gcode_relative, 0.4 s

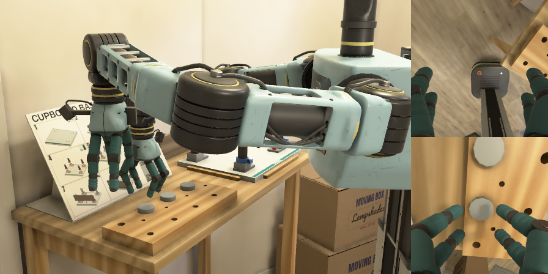R 512 -161 62, -1 -1 -100, -92 39 0, 40, tips 18 -28 131, 19 28 131, -19 28 131, -19 -28 131. L 514 123 207, 0 0 -100, 0 -100 0, 112, tips 19 66 131, 19 -66 131, -19 -66 131, -19 66 131. Base. Camera 287 961 512, 6 -96 -27, -100 -6 0

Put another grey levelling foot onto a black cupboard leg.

T1 G91 G1 X-0.2 Y0.6 Z-10.3 A0.0 B0.1 C1.4 S39.8
T2 G91 G1 X-0.1 Y-0.4 Z0.1
